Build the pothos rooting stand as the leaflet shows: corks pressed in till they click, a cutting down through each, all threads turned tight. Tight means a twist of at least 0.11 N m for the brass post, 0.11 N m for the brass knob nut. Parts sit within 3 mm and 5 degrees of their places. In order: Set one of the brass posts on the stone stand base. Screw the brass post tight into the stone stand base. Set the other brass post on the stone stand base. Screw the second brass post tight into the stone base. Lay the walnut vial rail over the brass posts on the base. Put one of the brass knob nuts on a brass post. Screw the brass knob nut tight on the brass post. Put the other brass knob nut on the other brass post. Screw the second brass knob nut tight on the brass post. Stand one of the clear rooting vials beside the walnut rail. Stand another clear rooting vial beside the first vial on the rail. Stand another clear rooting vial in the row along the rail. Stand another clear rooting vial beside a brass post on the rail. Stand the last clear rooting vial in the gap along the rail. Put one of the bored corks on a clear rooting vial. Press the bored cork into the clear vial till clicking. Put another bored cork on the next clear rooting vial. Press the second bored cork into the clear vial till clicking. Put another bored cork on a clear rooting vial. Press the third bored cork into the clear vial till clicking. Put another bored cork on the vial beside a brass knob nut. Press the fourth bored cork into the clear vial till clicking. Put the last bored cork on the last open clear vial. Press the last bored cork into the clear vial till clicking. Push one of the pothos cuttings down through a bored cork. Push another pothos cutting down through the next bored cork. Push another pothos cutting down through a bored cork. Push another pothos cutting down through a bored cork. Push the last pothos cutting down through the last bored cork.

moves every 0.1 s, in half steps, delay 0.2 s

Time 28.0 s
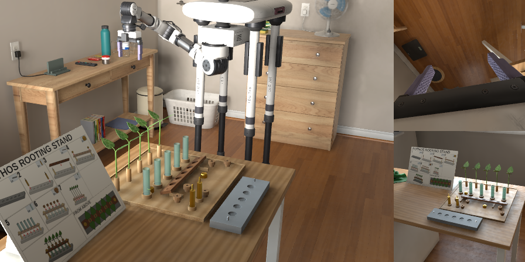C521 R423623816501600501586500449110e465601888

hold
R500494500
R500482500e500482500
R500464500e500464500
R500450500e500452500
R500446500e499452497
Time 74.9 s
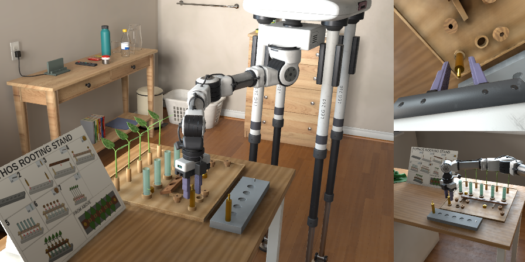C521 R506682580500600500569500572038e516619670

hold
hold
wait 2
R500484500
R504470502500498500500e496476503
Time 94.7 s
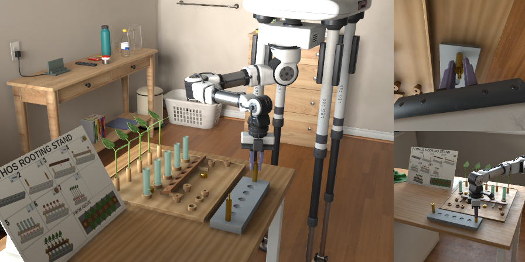C521 R560678623500600501593500463016e506625696

R500500496499628502500e504518497
R499500497499628502500
R499500497500628500500
R498500499500626500500e504520502
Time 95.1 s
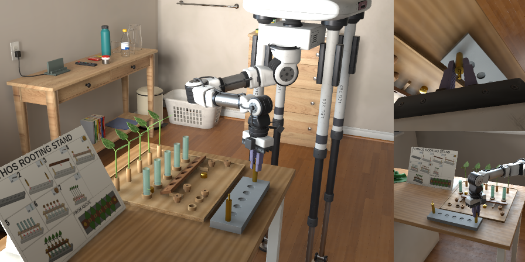C521 R560678623500600501541501409016e507629696

R498500499499612502500
R498500499499592502500
R498500499500556500500
hold
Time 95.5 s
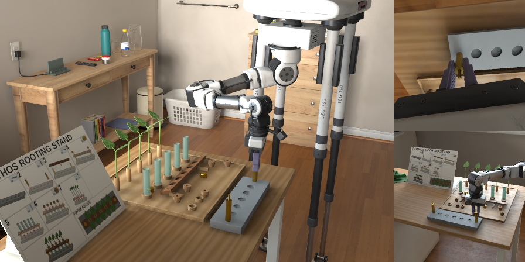C521 R560678623500600501461501408016e508634695

hold
hold
R497500501500500500510
R497500501500500500509
hold
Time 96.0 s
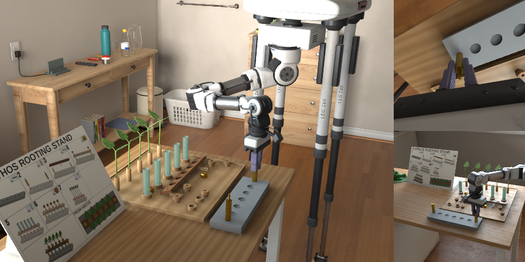C521 R560678623500600500446501416016e508635696

R500500500
R502500501500480500500
R502500501500448500500
R500500500500414500500e496480498
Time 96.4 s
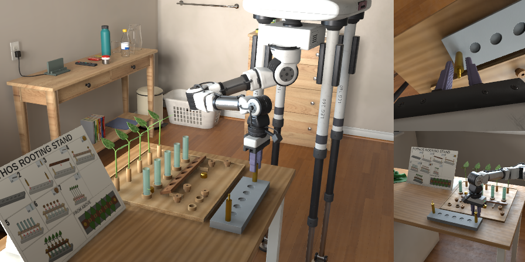C521 R560678623500600501446501416025e508635696

R500500500500390500500
R500500500500378500500e494472499
R500500500500374500500
R500500500500374500500e496476498
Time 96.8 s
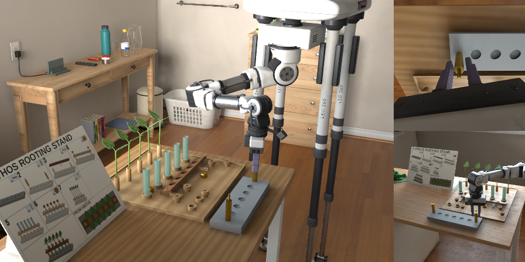C521 R560678623500600501506501400025e507631696

R500500500500374500500
R500500500500374500500e496476500
R500500500500374500500
R500498500500374500500e496476500
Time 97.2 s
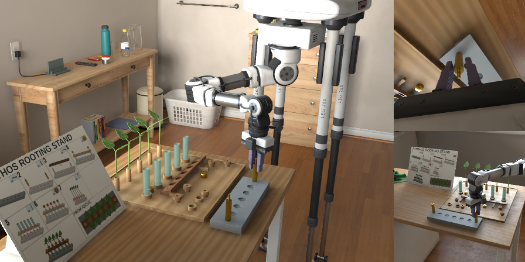C521 R560678623500600501581500442025e506626696

R500500500500374500500
R500500500500374500500
R500500500500374500500e497482501
R500500500500374500500
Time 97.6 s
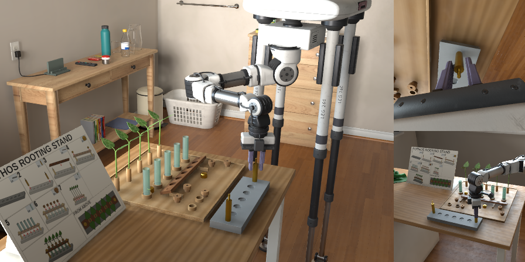C521 R560678623500600500597500526025e505623696

R500500500500374500500
R500500500500372500500e501488498
R500500500500372500500
R500500500499374502500
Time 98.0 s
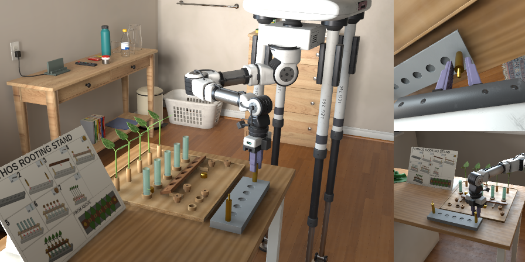C521 R560678623500600501541499591025e505620695

R500502500500374500500e498486499
R501498498500374500500
R500498500500374500500
R500498500500374500500e501490498
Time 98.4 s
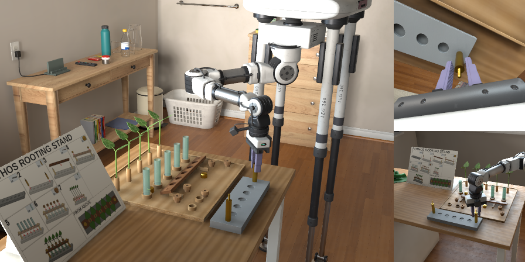C521 R560678623500600501455499589025e505617695

R500500500500374500500
R500500500500382500500e498486499
R500502500500396500500
R498500499500424500475
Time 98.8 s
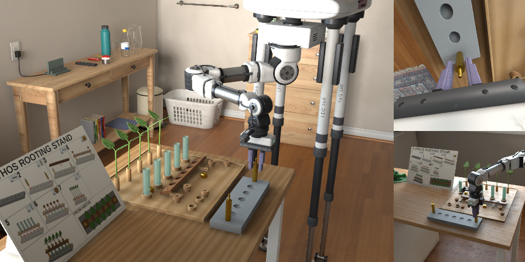C521 R560678623500600501401500513025e505615695

R500498500500462500500
R500500500
hold
hold
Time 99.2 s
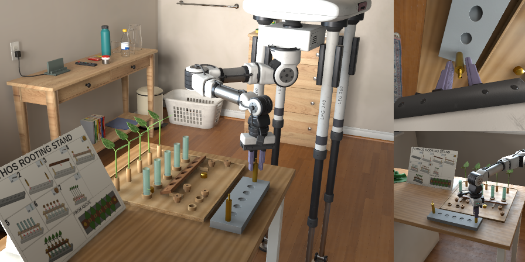C521 R560678623500600501402500479025e505615695

hold
R500500500498518499500e501496503
R500500500498552499500
R500500500500586500500
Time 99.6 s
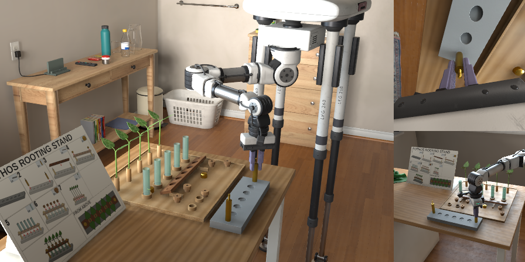C521 R560678623500600501402500480016e505614695

R502500501500610500500e501510498
R502500501500622500500
R502500501500624500500e501508498
R502500501500626500500
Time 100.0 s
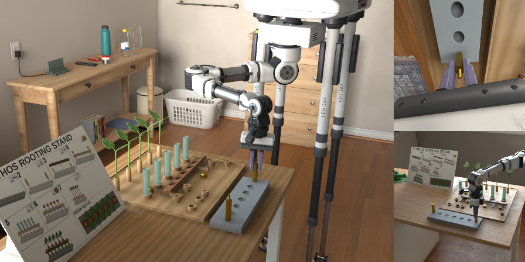C521 R560678623500600501414499551016e505616695

R503500499500626500500e500508500
R503500499500626500500
R503500499498626499500e502512501
R503500499500626500500
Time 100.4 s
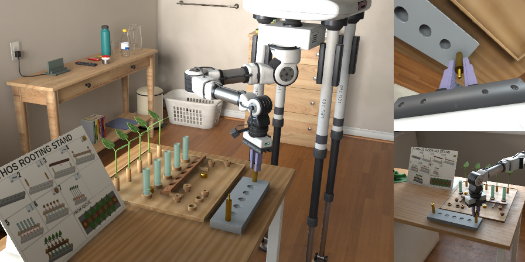C521 R560678623500600501474499596016e505618695

R503500499500626500500e500510500
R503500499500626500500
R503500499500626500500
R502500496500626500500e504516497
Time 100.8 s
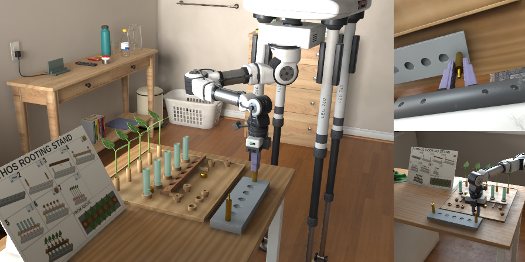C521 R560678623500600501558499582016e505621696

R502500496500626500500
R502500496500628500500e501510498
R502500496500628500500
R501500498500626500500
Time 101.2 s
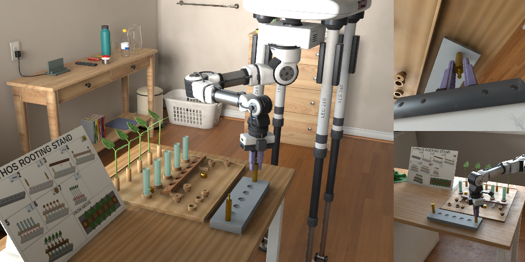C521 R560678623500600501600500507016e506624696

R501500498500626500500e505522498
R499500497500626500500
R499502497500626500500e505520498
R499502497500626500500
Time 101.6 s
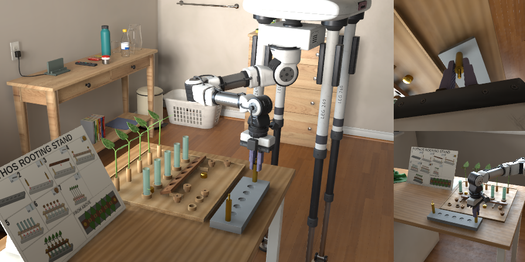C521 R560678623500600501568501427016e506628696

R499500497500628500500e504520500
R498500499500620500500
R498502499500604500500
R500502500500574500500e502512501
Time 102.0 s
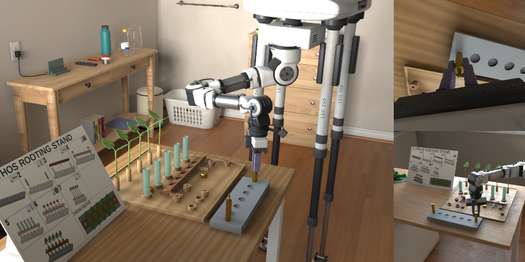C521 R560678623500600501487501401016e507632696

R500500500500538500500
hold
hold
hold
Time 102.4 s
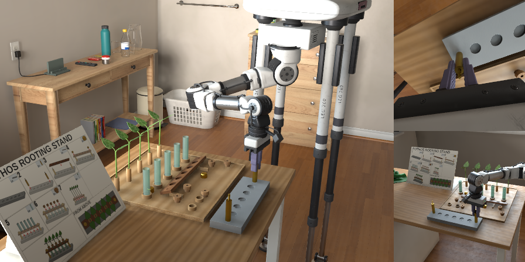C521 R560678623500600501446501416016e508634696

R500500500500500500510
R500500500500500500509
hold
hold
hold
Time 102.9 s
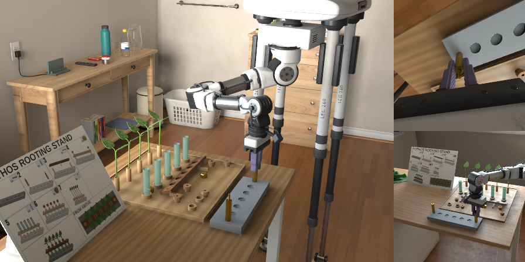C521 R560678623500600500446500416026e508634696

hold
R500500500500482500500
R500500500500452500500
R500500500500420500500
R500500500500396500500e496478500
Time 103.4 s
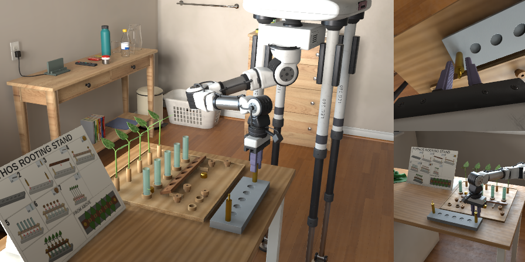C521 R560678623500600500453500412025e508633696

R500500500500386500500
R498500499500382500500e493472501
R500502500500382500500
R500500500500380500500
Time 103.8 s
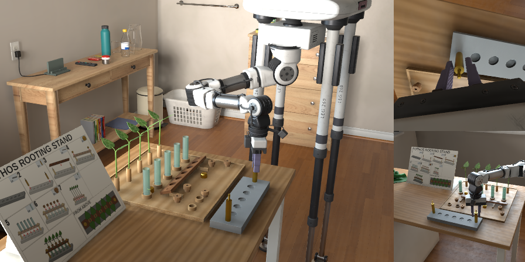C521 R560678623500600501523501403025e507629696

R500500500500380500500e498482499
R500500500500380500500
R500500500500382500500e495476502
R500500500500382500500
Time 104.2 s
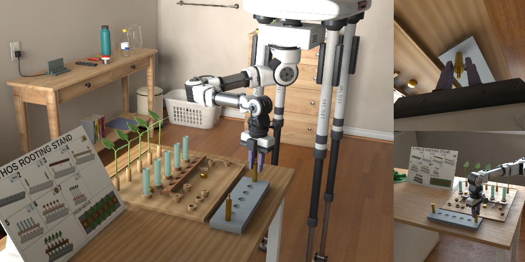C521 R560678623500600501588500452025e506625696

R500498500500382500500
R500498500500380500500e497482501
R500500500500380500500
R500500500500380500500
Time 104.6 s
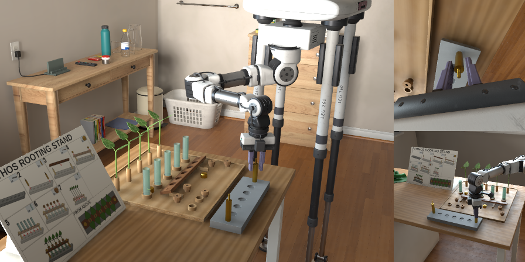C521 R560678623500600501595500533025e505622695

R500500500500382500500e497484501
R500500500500382500500
R500500500500388500500
R501500498500402500500e498488499
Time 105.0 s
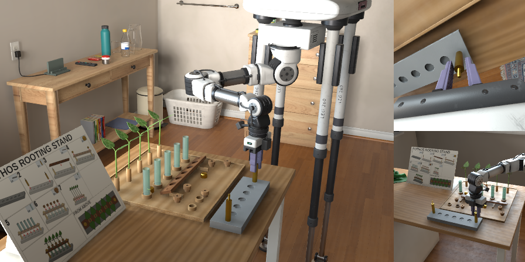C521 R560678623500600501539499592025e505619695

R500500500499430502475
R500500500499464502500
R500500500500490500500
hold
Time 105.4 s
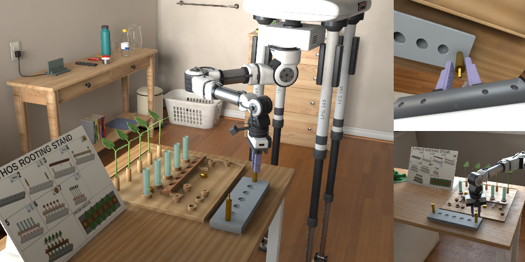C521 R560678623500600500480499598025e505617695

R500500500
hold
hold
hold
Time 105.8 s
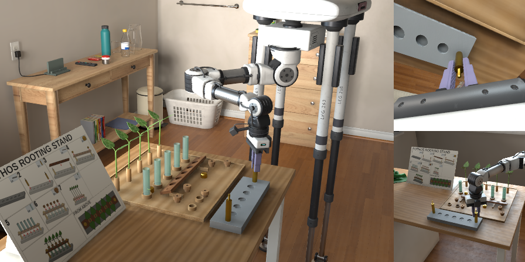C521 R560678623500600501479499598016e505617695

R501500498498516499500
R501500498498546499500
R501500498500578500500
R501500498500600500500e500506500
R501500498498610499500
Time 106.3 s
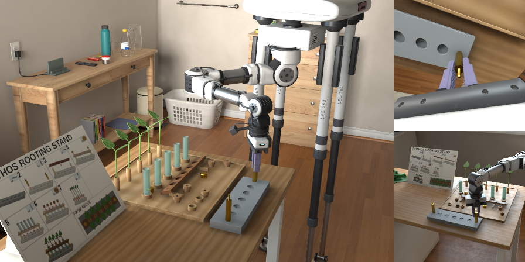C521 R560678623500600501507499600016e505619695

R501500498498612499500
R500500500498614499500
R500500500500614500500e501512503
R500500500500614500500
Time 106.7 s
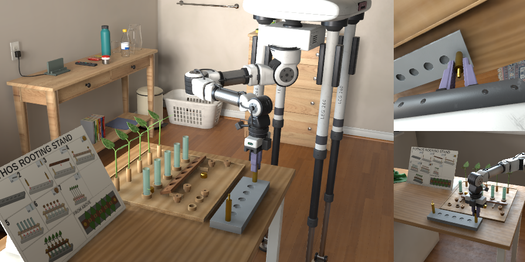C521 R560678623500600501568499573016e505621695

R500500500498614499500
R500500500500614500500e502516501
R500500500500614500500
R500500500500614500500
